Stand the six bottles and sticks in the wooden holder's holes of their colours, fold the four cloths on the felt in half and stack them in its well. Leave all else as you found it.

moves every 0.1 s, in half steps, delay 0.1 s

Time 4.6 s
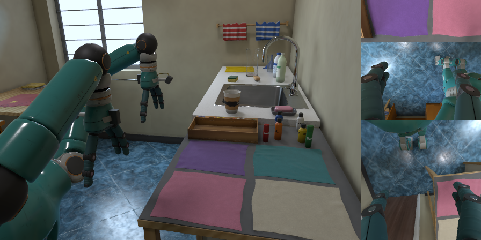C520 R453574396501600500530500595126t500425646i512574647m488574647e429552336 L472575491500600499469500405126t500575645i512426647m488426647e409554513

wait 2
R500502500 L500502500
Re499492496 Le498494505
Re499488492 Le496490508
Re501488491 Le496488508
Re502490493 Le497488510
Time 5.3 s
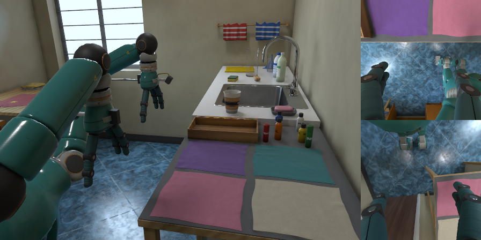C520 R453574396501600500530500595126t500425646i512574647m488574647e429550334 L471576491500600500469500405126t500575645i512426647m488426647e409552514

Re501486491 Le497486510
Re503484490 Le495482510
R500502500e502482489 Le494480513
Re502480489 L500502500e494478513
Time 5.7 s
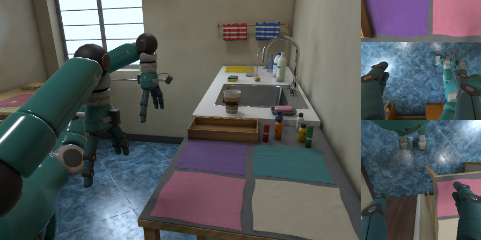C520 R453574396501600500530500595126t500425646i512574647m488574647e429546333 L472576491500600499469500405126t500575645i512426647m488426647e408548516

Re502480489 Le494476513
Re502478489 Le496474512
Re502478489 Le496472512
Re502476489 Le496472512
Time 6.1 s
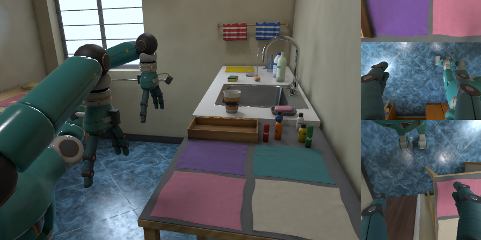C520 R453574396501600500530500595126t500425646i512574647m488574647e430541330 L472576491500600499469500405126t500575645i512426647m488426647e406543519

R500502500e501476489 Le496470512
Re501476489 L502502499e495470510
Re501476491 Le495470510
Re499476492 Le497468510
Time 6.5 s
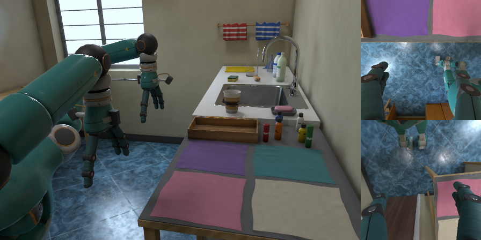C520 R453575396501600500530500595126t500425646i512574647m488574647e430536328 L472576491500600499469500405126t500575645i512426647m488426647e405536522

Re499474492 Le497468510
R500502500e497474492 Le498468511
Re496472493 Le499466511
Re494470496 Le500466513
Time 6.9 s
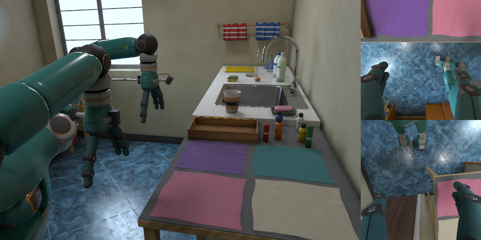C520 R453575396501600500530500595126t500425646i512574647m488574647e430530327 L472576492500600500469500405126t500575645i512426647m488426647e405529524

R500500500e492468496 Le503468514
Re490468497 L499498498e503468514
Re489470499 Le505472515
R498500501e489474499 Le505478513
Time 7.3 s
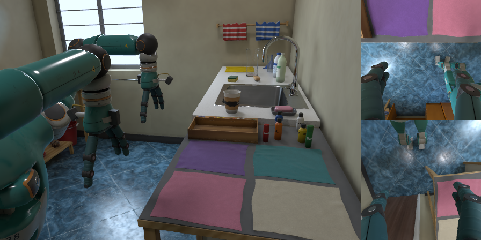C520 R453574396501600500530500595126t500425646i512574647m488574647e428523327 L472576491500600499469500405126t500575645i512426647m488426647e406522527

Re489480499 Le504486511
R499500498e492486501 L500500500e503492509
Re492486501 L500496500e500492506
R500496500 Le499494504
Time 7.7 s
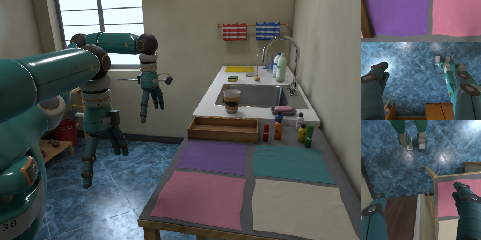C520 R453575396500600500530500595126t500425646i512574647m488574647e426519327 L472576491500600499469499405126t500575645i512426647m488426647e407520529

L500496500
hold
hold
hold
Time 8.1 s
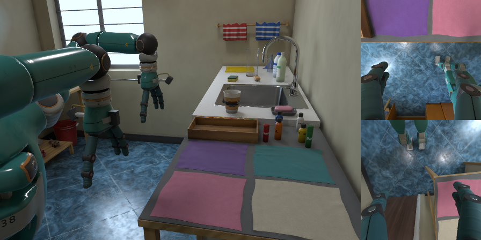C520 R453575396500600500530500595126t500425646i512574647m488574647e425519327 L472576491500600499469499405126t500575645i512426647m488426647e407519529

L498498501
hold
hold
L500498500
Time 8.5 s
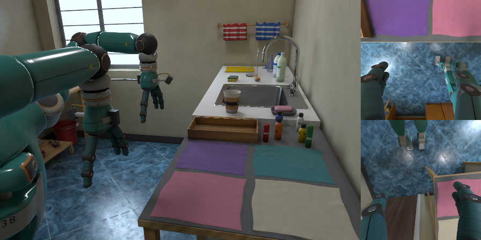C520 R453574396501600500530500595126t500425646i512574647m488574647e425519327 L472576491500600499469500405126t500575645i512426647m488426647e407519529

hold
B502502502
B507508508
B514516515
B520524522
B524529526
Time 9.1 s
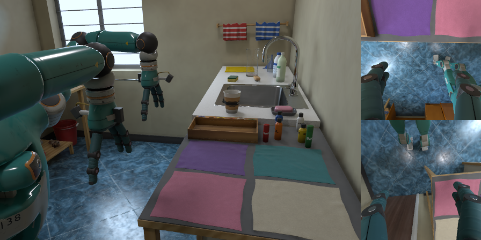C520 R458574402501600500527500596126t500425646i512574647m488574647e436519334 L474575498501600500472500404126t500575645i512426647m488426647e408519535

B525530528
B523527526
B518522521
B512515514
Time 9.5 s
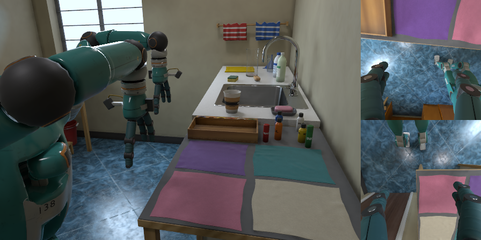C520 R473574419500600500519500598126t500425646i512574647m488574647e454519349 L481576516500600499480499402126t500575645i512426647m488426647e411519547

B505506506
hold
B500500500
B501501501
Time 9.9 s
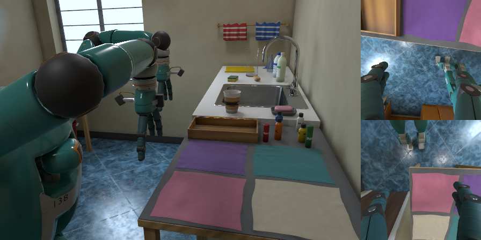C520 R475574423501600500518500598126t500425646i512574647m488574647e457519351 L481575520500600499482499402126t500575645i512426647m488426647e412519549

B502503502
B503504503
B504504504
B504504504
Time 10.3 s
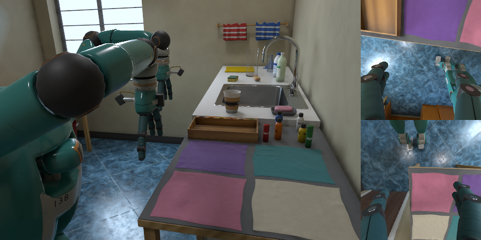C520 R476574425501600500517500599126t500425646i512574647m488574647e459519353 L482576522500600499483499401126t500575645i512426647m488426647e412519551

B504505504
B505505505
B505506506
B505507506
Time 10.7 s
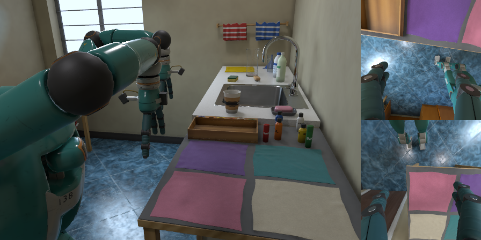C520 R478574428501600500516500599126t500425646i512574647m488574647e462519356 L482575525500600499484499401126t500575645i512426647m488426647e412519553

B506507506
B507507507
B507507507
B506507507
